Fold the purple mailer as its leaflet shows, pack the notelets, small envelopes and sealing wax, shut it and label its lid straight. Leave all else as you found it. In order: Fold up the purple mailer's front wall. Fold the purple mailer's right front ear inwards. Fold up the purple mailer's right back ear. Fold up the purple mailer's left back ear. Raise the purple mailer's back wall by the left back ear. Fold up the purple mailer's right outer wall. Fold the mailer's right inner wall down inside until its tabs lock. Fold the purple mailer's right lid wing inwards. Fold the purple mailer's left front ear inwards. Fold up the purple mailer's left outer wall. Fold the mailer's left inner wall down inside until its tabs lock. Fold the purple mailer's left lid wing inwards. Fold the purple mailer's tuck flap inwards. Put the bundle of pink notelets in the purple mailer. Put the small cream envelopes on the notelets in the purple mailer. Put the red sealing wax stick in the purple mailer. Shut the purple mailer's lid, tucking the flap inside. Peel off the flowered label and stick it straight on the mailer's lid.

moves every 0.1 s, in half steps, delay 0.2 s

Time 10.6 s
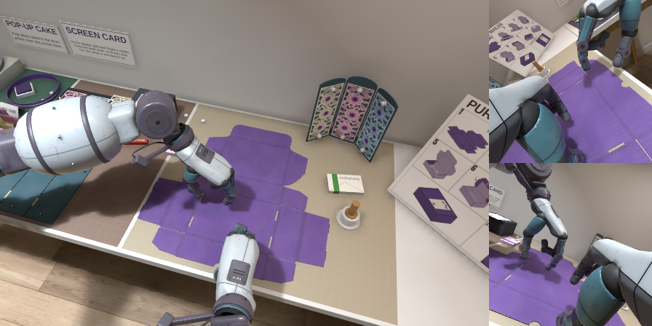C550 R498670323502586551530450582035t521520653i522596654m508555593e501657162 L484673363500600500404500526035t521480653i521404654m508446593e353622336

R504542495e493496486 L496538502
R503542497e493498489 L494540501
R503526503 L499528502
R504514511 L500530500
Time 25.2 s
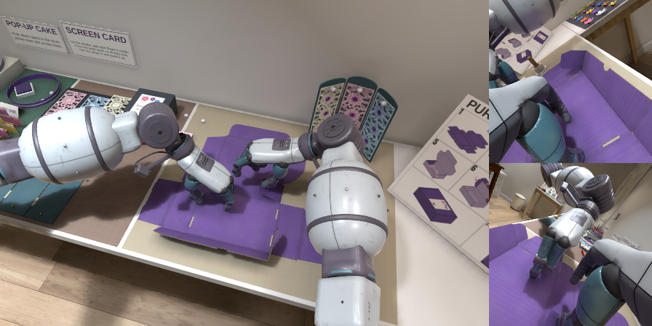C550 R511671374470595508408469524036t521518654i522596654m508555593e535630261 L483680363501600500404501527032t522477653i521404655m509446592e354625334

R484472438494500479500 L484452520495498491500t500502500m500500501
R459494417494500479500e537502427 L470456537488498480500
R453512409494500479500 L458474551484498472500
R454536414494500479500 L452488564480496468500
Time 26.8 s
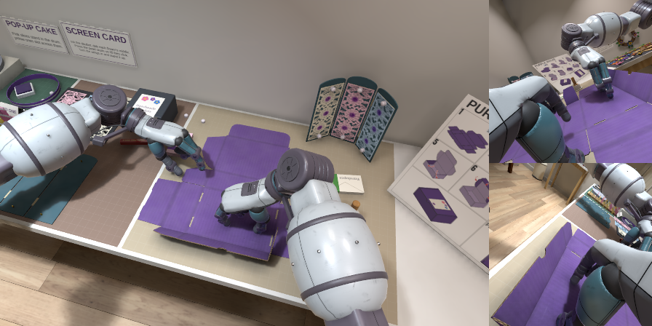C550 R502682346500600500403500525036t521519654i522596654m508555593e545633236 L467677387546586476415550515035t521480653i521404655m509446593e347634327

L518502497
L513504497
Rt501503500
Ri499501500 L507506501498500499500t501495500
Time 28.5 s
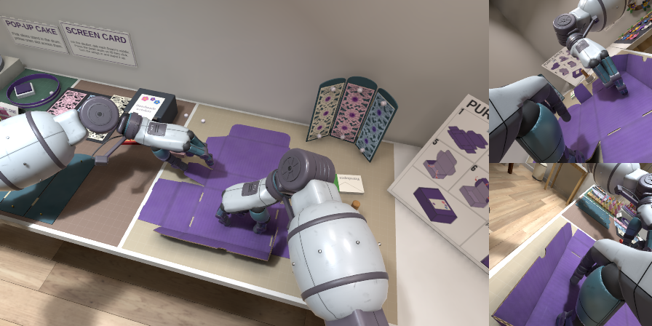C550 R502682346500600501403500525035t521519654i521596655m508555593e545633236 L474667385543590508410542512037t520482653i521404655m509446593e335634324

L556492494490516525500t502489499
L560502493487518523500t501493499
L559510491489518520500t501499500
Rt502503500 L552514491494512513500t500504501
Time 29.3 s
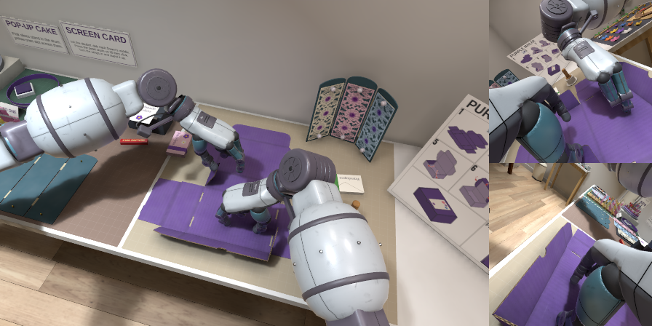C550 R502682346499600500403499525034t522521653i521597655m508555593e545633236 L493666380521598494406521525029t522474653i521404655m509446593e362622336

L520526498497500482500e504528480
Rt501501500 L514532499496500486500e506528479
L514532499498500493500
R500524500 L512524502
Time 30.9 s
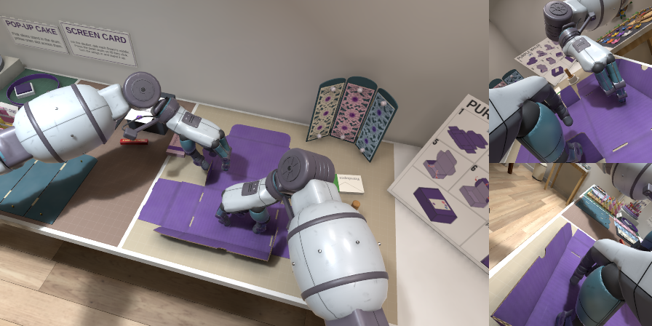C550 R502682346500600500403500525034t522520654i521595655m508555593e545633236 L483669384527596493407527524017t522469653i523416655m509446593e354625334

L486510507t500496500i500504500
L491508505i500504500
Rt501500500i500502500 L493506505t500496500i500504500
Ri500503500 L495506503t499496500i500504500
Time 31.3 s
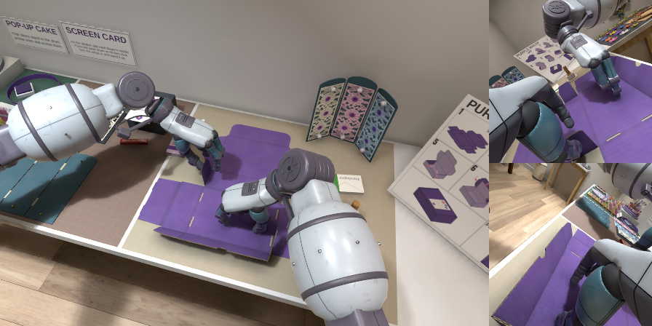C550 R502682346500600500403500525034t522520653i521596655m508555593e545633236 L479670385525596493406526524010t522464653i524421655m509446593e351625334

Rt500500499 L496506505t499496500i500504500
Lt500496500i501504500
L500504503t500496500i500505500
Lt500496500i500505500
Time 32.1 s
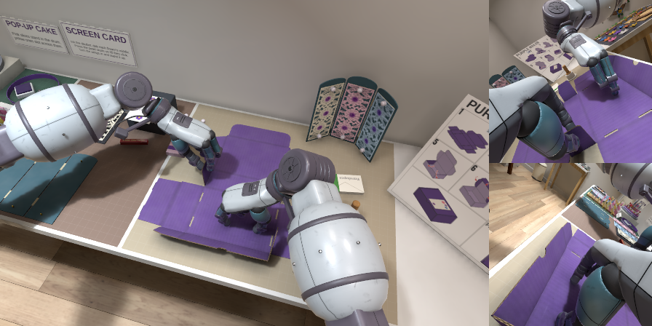C550 R502682346500600500403500525035t522520653i521596654m508555593e545633236 L478670385525596493406526524000t521455653i524432655m509446593e350625334

Ri499503501 L502506507t500499499i500502499
Lt500493497i501508497m500500498
Lt501488495i502514494m500501496
Lt501484495i503516494
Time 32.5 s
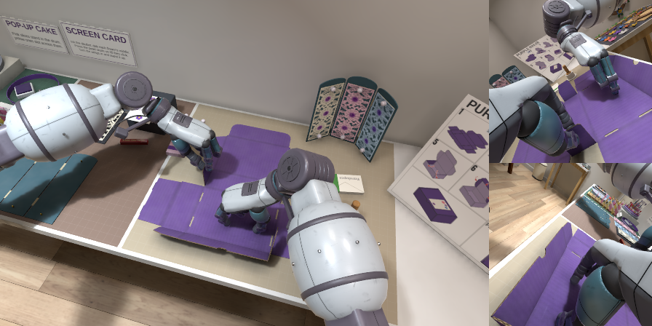C550 R502682346500600500403500525034t521520653i521596654m508555593e545633236 L478671386525597493406526524000t522453653i525434655m509446592e351625334

Lt501485495m500500496
Lm500500496
L499506504m500500496
Rt500499501 L496508507500502500500m500500496
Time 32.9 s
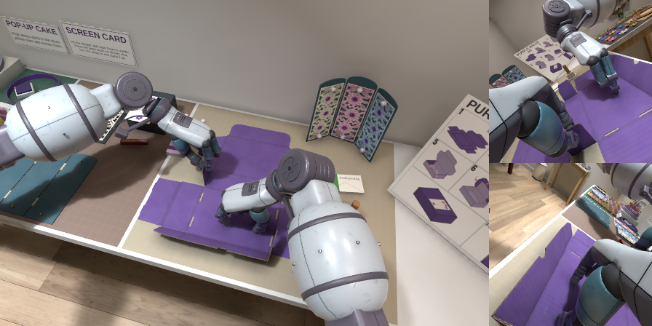C550 R502682346500600500403499525034t521520653i521596655m508555593e545633236 L478671386525597493406526524000t522451653i526435655m509446586e351625334

L496508505502500501500
L500504500502496501500m500500496
L502502491503492500500
Rt500498500i500504501 L504500485504490498500m500499497
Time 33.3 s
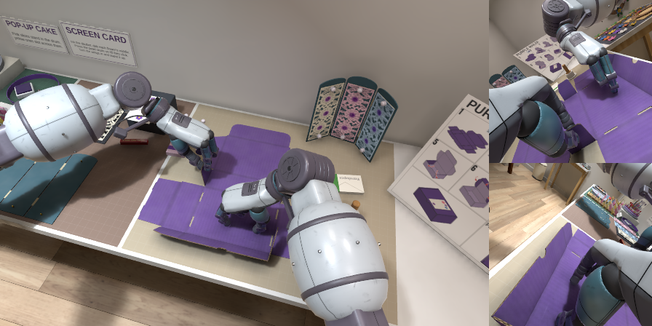C550 R502682346500600500403500525034t521520654i521596655m508555593e545633236 L477671386525597494406526523000t522451653i526435655m509446583e350625334

L505498478505486497500
L506500471507482498500
L505502465508480496500m500499498
L508504462507478495500
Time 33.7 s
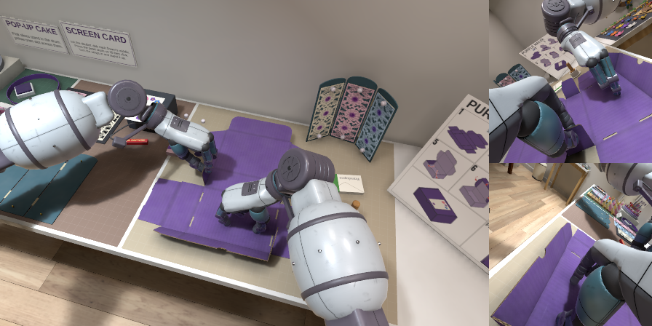C550 R502682346499600500403499525034t522520654i522595655m508555593e545633236 L478670382527596501405526514000t521451652i526434655m509445580e343628331

Rt499498500i499505500 L509510461508476494500
L509514461508476494500
L508518462508478494500t506488496e474534466
Rt499498499 L509522466506478492500e482540459
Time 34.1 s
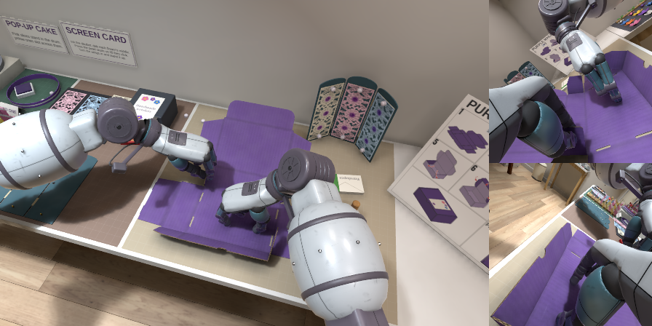C550 R502682346499600500403499525034t522520653i521595655m508555593e545633236 L479670375529595513404529500000t517450652i526434655m509444578e336633325

L511526470506478492500t510488497
L513528475506480492500
Rt499499500i499506500 L512528479506484492500
L511528486504486493500t514487497
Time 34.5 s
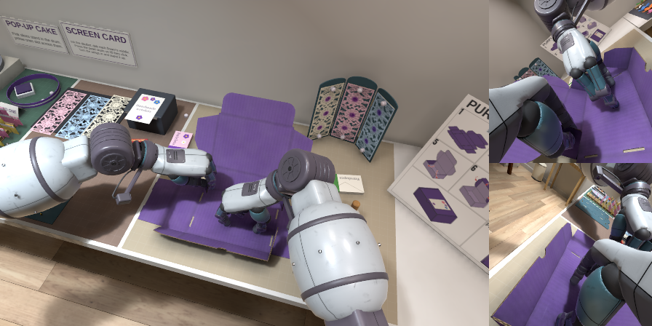C550 R502682346499600501403499525035t521519652i521595655m508555593e545633236 L480673370530592523407534486000t514450651i526434655m509444578e334642316

Ri500506500 L510528490501488493500
L509532495501492493500t516487496
Rt500499501 L507536495501496496500
L504540498
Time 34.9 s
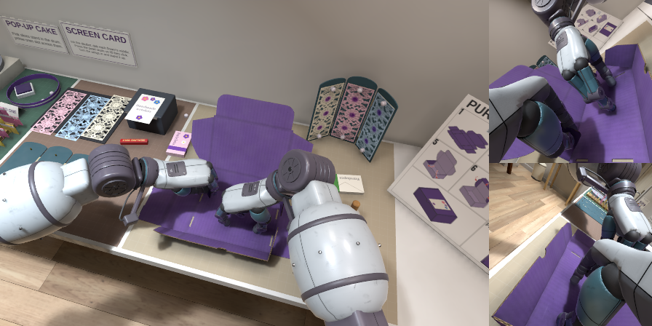C550 R502682346499600501403499525035t521520652i521596654m508555593e545633236 L482675367532590530410539480000t513450651i526433655m509444578e335650308

L504542501
Rt500498501i500505501 L503542503t508487496
L502540504
Rt500497501 L499534507
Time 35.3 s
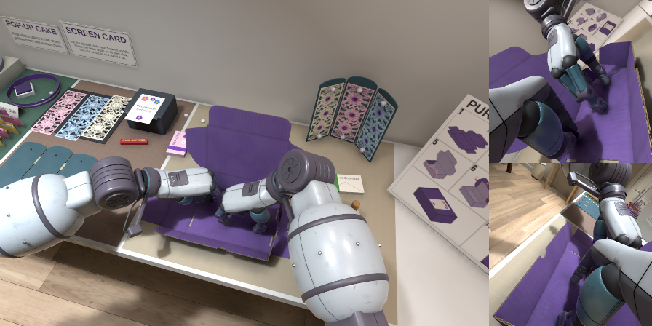C550 R502682346500600501403500525034t521521653i521597654m508555593e545633236 L483680365532590531410539479000t517451652i526433655m509444578e336652304

Ri500504501 L500530510
hold
hold
Rt500497500
hold
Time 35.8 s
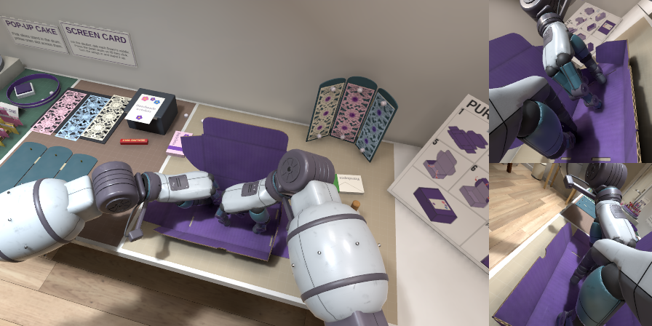C550 R502682346500600501403500526034t521520653i521596655m508555593e545633236 L483680364532589531411540479000t516449651i526432655m509444578e336653303

R502514501t501493500i501509500 L500528510
R502498501t501496500i500506500 L498530506
R502470501500498503500 L499530504
R505436504502500507500t500503500i500498500
R512418505503500513500t500515499i501485499m500500497
R520416504502500517500t500502500i500499500m500499500
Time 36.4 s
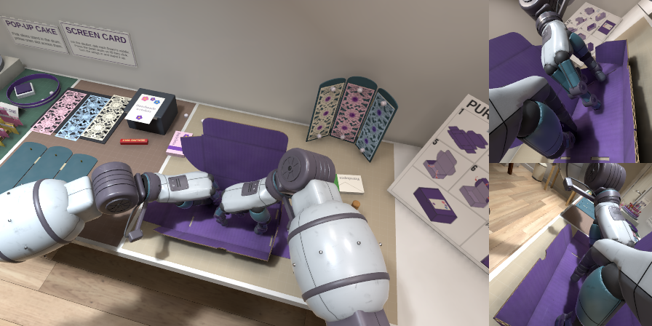C550 R502677346498600501403498525041t522516653i521602655m508555593e547632235 L482681364532589531411540479000t516449651i526432656m509444578e336653303

R547434500502500523500t500499500i500499500m500500501
R579464495506500528500t500495500i500503500m500500502
R603490491507498532500i500499500
R608500491506498533500
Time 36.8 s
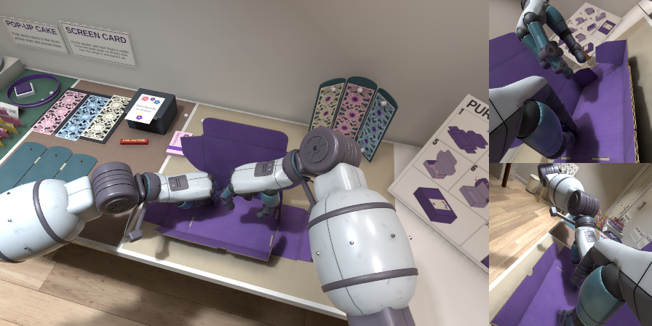C550 R508660346485599504404485525034t522521653i522597655m508554593e550628233 L482681364533589531411540479000t516449651i526432656m509444578e336653303

R607512492503500531500
R604526492498500527500
R599542493492500522500
R593554494488502518500
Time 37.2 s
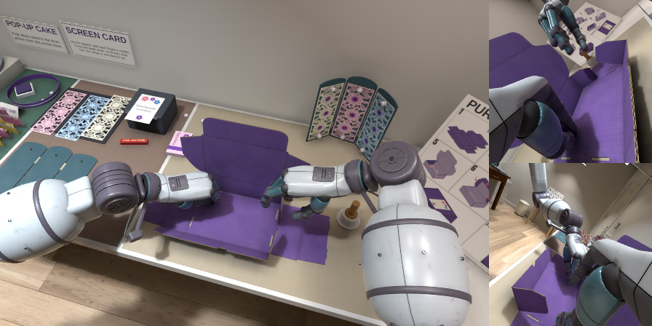C550 R532660343460591509412460523035t521520653i522596655m508554593e551628232 L482681364532589531411540479000t516449651i526432656m509444578e336653303

R579558495486502514500
R568552496488500511500
R545546498492500506500
R519546502
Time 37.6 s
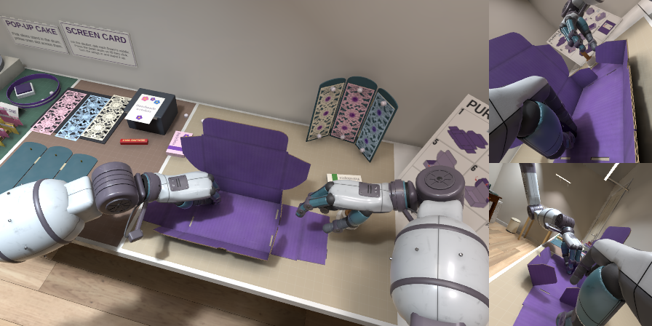C550 R547669341450587504417451527035t521520653i522596655m508554593e549626241 L482681364532589531411540479000t516449651i526432656m509444578e336653303

R500542503
R496534505
R492524506
R484514507
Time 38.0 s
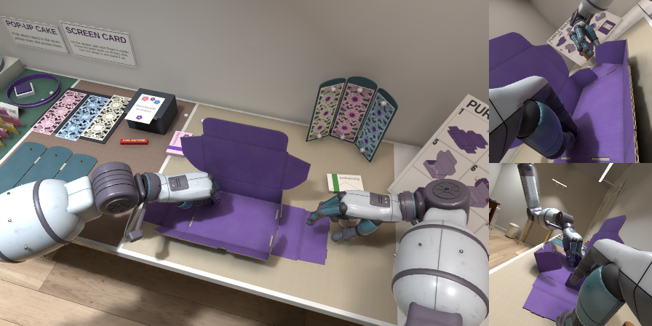C550 R551677340448585502418450528035t521520653i522596655m508554593e547626245 L482681364532589531411540479000t516449651i526432656m509444578e336653303

R478510508
R481508508
R488508505
Rt499501500
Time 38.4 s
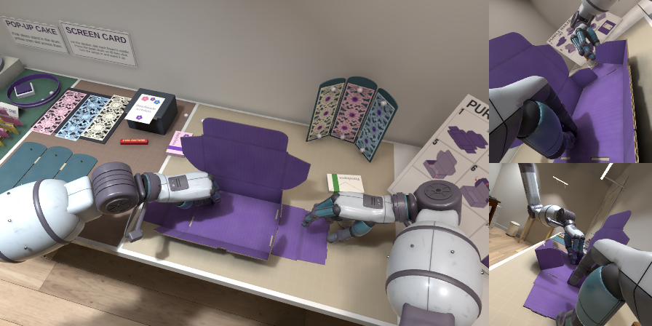C550 R548678341449586501418451529035t522519653i522596655m508554593e547627244 L482681364532589531411540479000t515449651i526432656m509444578e336653303

hold
hold
R493504499513498500500t500504501e505506475
R489498494525500497500
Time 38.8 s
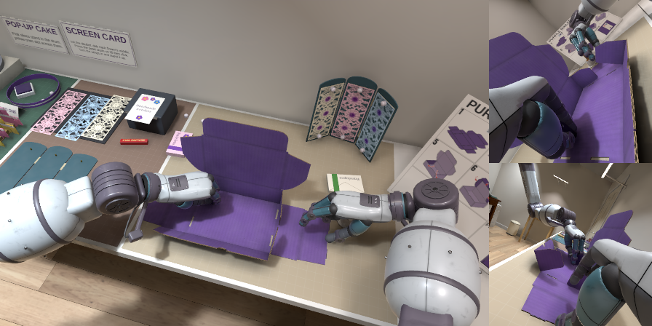C550 R547677341450587502417452528038t522517653i522596655m508554593e547628244 L482681364533589531411540479000t515449651i526432656m509444578e336653303

R489494491532508495500t499506500
R491492492532516495500
R493488496524522496500t499509499
R493484502514524499500t499510499
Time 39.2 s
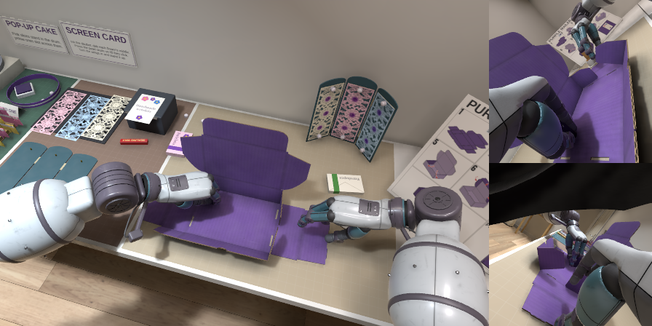C550 R546676340456587521416451523040t521514654i522596655m508554593e549631229 L482681364532589531411540479000t515449651i526432656m509444578e335653303

R491478508505518497500t500511499
R487472510499510492500t501511499
R483466512495504491500t501511499
R477462512492498494500
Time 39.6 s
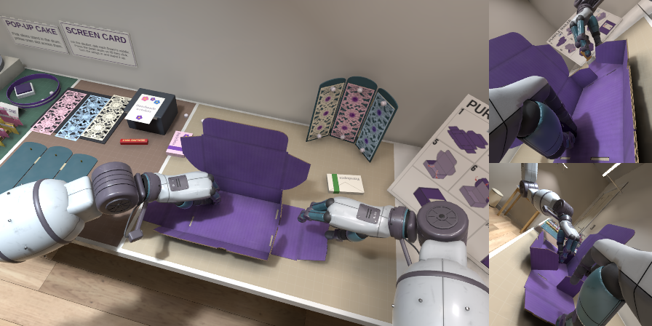C550 R545670341464588531417455532036t521519653i522596655m508554593e550632219 L482681364532589531411540479000t515449651i526432656m509444578e335653303

R469458516492494494500t501507499e517476514
R463454516491494492500
R456452519491494492500t501503500
R448456519489492494500t500501500
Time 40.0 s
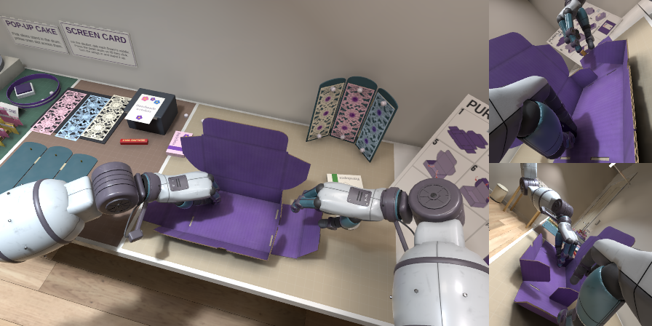C550 R539661343469592524413463532029t521525653i522596655m508554593e553627220 L482681364532589531411540479000t515449651i526432656m509444578e336653303

R441462521489492494500t500499500
R435468522488490493500t500498500
R435478522488490493500t500495501
R442484520489492491500
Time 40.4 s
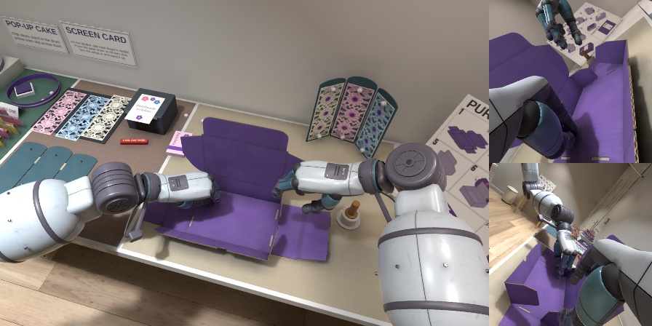C550 R527652346473595515409470529030t521525653i522596655m508554593e554624228 L482681364532589531411540479000t515449650i526432656m509444578e336653303

R476492507491504492500t500493500i500503500
R518492491492518491500t500491500i500507500
R545492480492528488500
R552492475490532487500
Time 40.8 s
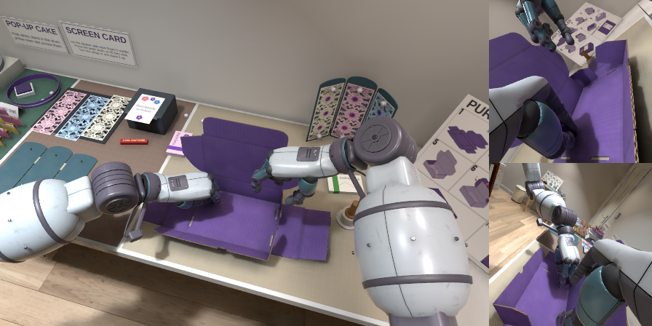C550 R521649347480598509408479534038t521518653i522599655m508554593e555622230 L482681364533589531411540479000t515448650i526432656m509444578e336653303

R550494477490532487500
R549494478490532487500
R547498477492534488500
R544502474495534491500
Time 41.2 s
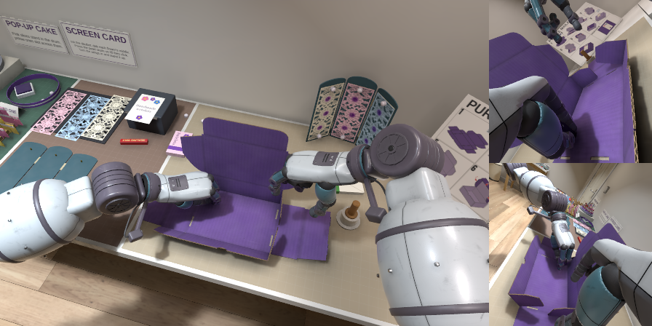C550 R532646341492600505417491555045t521513653i522603655m508554593e561616220 L482681364532589531411540479000t515448650i526432656m509444578e335653303

R539506475497536495500
R535506477500536497500e518466434
R532508477501536498500
R533508475501538498500
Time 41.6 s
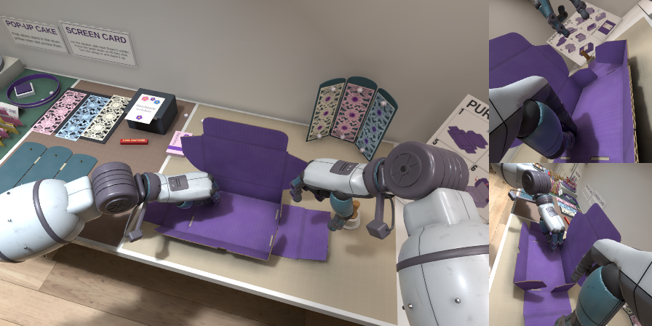C550 R540647335498600503434497575045t521513653i522603655m508554593e565609207 L482681364532589531411540479000t515448650i526432656m509444578e335653303

R532514474501538498500
R530516476503536497500
R528520479504536495500
R524522481505536494500
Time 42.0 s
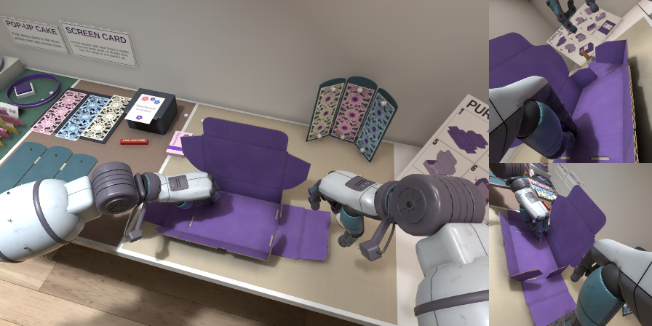C550 R547648329501600504457497590045t521513653i522603655m508554593e567602194 L482681364532589531411540479000t515448650i526432656m509444578e335653303

R521526481508534491500
R517530483509532486500
R514534483510532485500
R511538486510532485500
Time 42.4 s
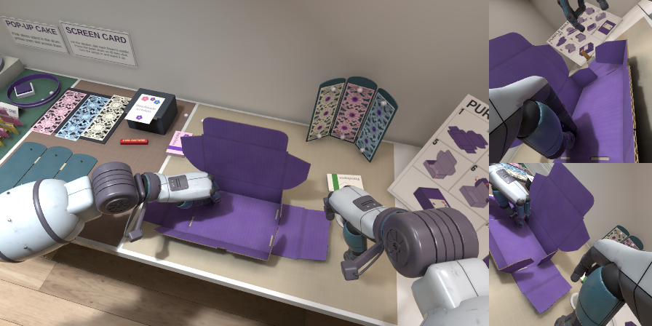C550 R551653324510599508481494598045t521513653i522603655m508554593e567598184 L482681364532589531411540479000t515448650i526432656m509444578e335653303

R507542488510532485500
R504546493511532483500
R495558496511532480500
R488570498511530478500
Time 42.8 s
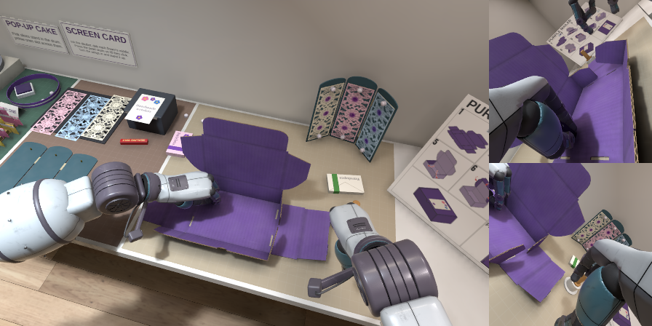C550 R553662321524596512506486599045t521513653i522603655m508554593e558612177 L482681364532589531411540479000t515448650i526432656m509444578e335653303

R485566503509524479500
R485554506508518484500
R492532506505510491500
R498516506501504496500
